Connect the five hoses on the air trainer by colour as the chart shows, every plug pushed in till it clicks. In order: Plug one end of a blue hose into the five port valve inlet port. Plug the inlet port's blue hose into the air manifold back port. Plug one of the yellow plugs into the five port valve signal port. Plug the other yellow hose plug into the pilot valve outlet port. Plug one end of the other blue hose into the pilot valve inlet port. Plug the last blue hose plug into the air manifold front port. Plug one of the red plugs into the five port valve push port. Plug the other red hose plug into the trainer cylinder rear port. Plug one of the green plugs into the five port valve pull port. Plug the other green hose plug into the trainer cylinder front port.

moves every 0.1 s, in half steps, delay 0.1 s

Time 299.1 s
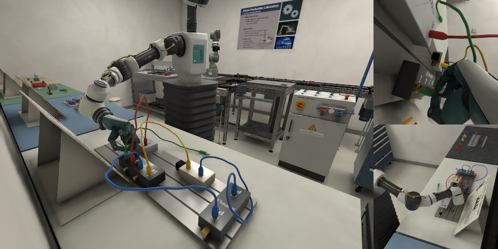C522 R451573374525557422595501531000t518537606i519559608m507544573r490540565l479539559e419518478

R501506503503500495500i503481487m500500497r500500497l501500497
R501512503504500491500t502517489i502482488m500500497r500500497
R502518501504500491500t502513493i502486492m500500497l501500498
R502524501504500491500t503515491i503484490m500500497r500500497l500500498
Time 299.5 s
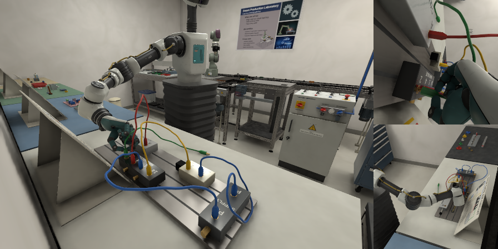C522 R451574374528557423595495531000t516537606i519559608m507544569r490540561l479539556e422520476

R502532501503500493500t504518489i503481488m500500497l500500498
R504530502503500495500t506520487i501479485m500500497r500501497l500501498
Rt507522485i503477483m500500497l500501498
Rt508525483i505475482m500500497r500501498l500501498
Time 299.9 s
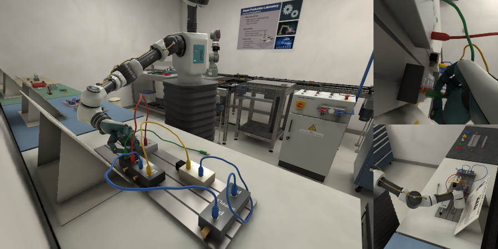C522 R451577374531556423595491531000t513537605i518559608m507544565r490541558l478540553e425522474

Rm500501498r500501498l500501498
R503512503502502501500m500501498
Rm500501499r500501499l500501499
hold
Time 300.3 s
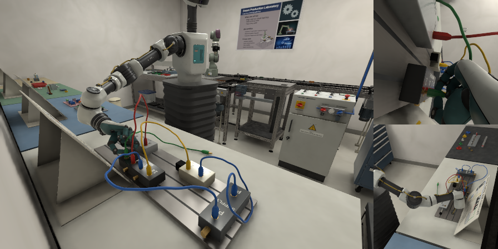C522 R451577374530557423595490530000t512538605i518559608m507545563r490542556l478541551e425522475

hold
R501514503502500501500i506475481r500501499
hold
R501516503
